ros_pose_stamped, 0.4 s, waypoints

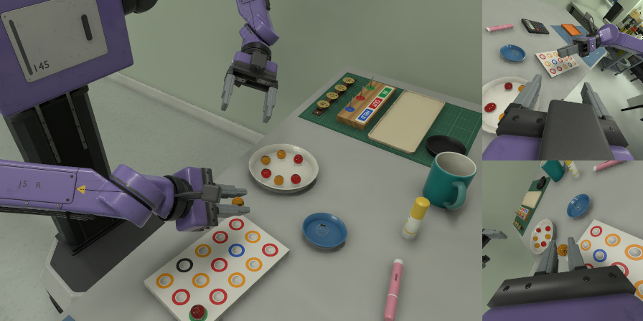R 631 11 107, 25 81 -53, 67 -54 -51, 22. L 509 171 173, 50 -78 -38, -71 -62 32, 80. Camera 954 -339 612, -51 56 -65, 74 67 0
right_pose: {position: {x: 0.6311, y: 0.0114, z: 0.1068}, orientation: {x: -0.831, y: -0.272, z: -0.279, w: 0.398}}
right_gripper: {position: 0.0217}
left_pose: {position: {x: 0.5092, y: 0.1708, z: 0.1729}, orientation: {x: 0.788, y: -0.261, z: 0.435, w: 0.348}}
left_gripper: {position: 0.0803}

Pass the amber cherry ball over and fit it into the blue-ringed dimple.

right_pose: {position: {x: 0.6520, y: -0.0181, z: 0.0695}, orientation: {x: -0.763, y: -0.447, z: -0.401, w: 0.241}}
right_gripper: {position: 0.0123}
left_pose: {position: {x: 0.5062, y: 0.1760, z: 0.1768}, orientation: {x: 0.789, y: -0.262, z: 0.433, w: 0.350}}
